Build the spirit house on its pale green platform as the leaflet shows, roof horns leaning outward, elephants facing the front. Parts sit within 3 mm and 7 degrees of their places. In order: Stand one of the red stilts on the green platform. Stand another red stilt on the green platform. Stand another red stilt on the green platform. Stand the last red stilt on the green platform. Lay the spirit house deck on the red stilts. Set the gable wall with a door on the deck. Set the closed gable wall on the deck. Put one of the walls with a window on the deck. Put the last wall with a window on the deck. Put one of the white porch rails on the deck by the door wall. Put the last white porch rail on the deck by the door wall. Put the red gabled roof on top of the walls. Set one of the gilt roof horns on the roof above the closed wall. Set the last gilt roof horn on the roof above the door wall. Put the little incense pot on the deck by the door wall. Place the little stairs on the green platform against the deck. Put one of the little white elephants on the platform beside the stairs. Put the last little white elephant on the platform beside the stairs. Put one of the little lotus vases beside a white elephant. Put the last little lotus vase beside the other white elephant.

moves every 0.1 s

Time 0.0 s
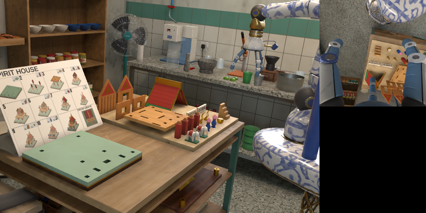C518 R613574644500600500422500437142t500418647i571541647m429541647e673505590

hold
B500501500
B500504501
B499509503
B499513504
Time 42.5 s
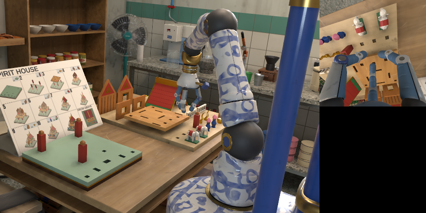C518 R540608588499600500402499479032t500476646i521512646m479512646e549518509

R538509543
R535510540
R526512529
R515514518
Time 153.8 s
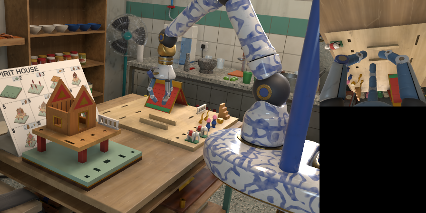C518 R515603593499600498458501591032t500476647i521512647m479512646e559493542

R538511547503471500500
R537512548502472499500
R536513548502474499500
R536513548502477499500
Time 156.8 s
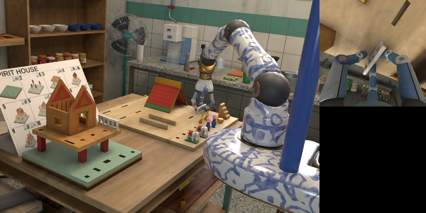C518 R565629659500600502416499555031t500476647i520512647m480512646e579529587

Ri496497500
Rt500506500i495498500m504497500
Rt500506500i495498500m504498500
Rt500506500i495498500m504498500
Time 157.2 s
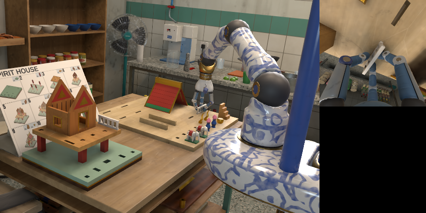C518 R565629659500600502416499555018t500484647i515509647m484509647e579529587

Rt500506500i495497500m504498500
Rt500506500i495497500m504498500
Rt500506500i495497500m504497500
Rt500500499i495497500m504497500
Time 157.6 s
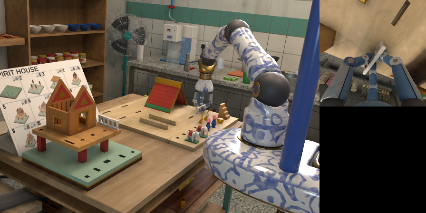C518 R565629659500600502416499555007t500490648i510507647m488507647e579529587

Ri495496500m504497500
Ri499498499m505497500
Rt500502499i498498498m501499499
Rt500506498i494497496m505497497
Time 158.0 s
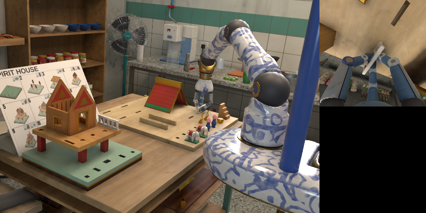C518 R565629659500600502416499555005t500488647i508505647m491505648e579529587

Rt500510496i489494494m508495494
Rt500510495i488493493m511493493
hold
hold
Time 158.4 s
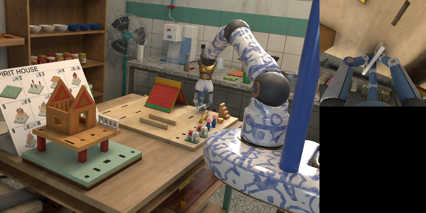C518 R565629659500600502416499555002t500490646i507505647m492505646e579529587

R500493500
R500487500
R499484499
R496485495
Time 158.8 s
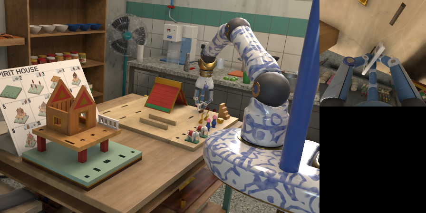C518 R565625659500600502416499555002t500490646i507505647m492505646e579526586

R488486485
R479487473
R472487462
R468486455
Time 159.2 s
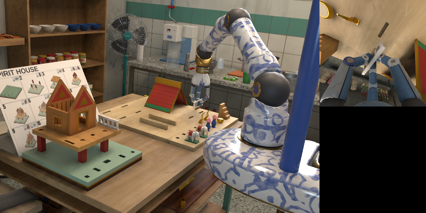C518 R557619648500600502416498555002t500490646i507505647m492505646e575516579

R466484450
R466483449499500499500
R467483449
R469483449
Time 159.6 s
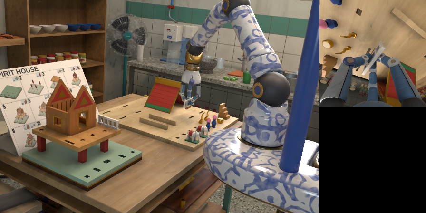C518 R544613627500600502416499555002t500490646i507505647m492505646e570503565

R470482449
R469481448
R469481449
R470480449499499500500
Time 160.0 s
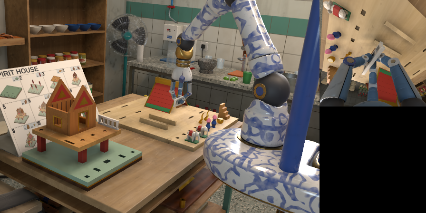C518 R531605606500600502416499555002t500490646i507505647m492505646e567494550

R471479449499497500500
R471479449499494500500i490492494m510492494
R471480449499490499500
R471480450499486499500
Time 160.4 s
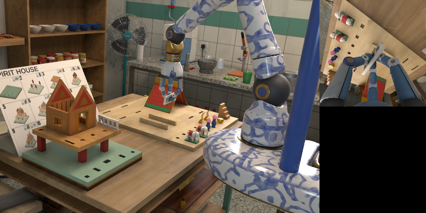C518 R519597584500600502412499548002t500490646i507504647m492505646e568488537

R470479449500482499500
R471479450500480499500
R471479450499478499500
R469479450499476499500
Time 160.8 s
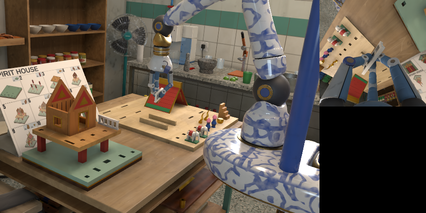C518 R507588563501600503402501521002t500490647i507504647m492505646e569485528

R469480451500475499500
R469480450500474499500
R468480450499472499500
R466482451499472499500
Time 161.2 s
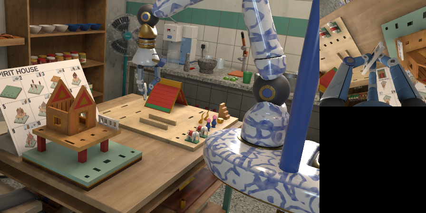C518 R495579542502600504401502484002t500490647i507504647m492505646e567485524

R465483452500472498500
R463484452500471498500
R462487454499471499500
R460490455499472499500
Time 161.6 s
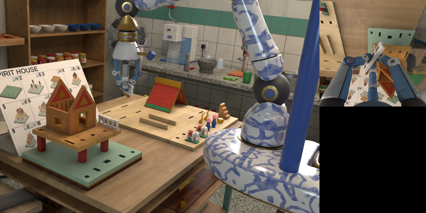C518 R480573522503600505417505445002t500490647i507504647m492505646e556489522

R457494456500474499500
R454499458500476499500
R453508463499480499500
R453517469499485499500
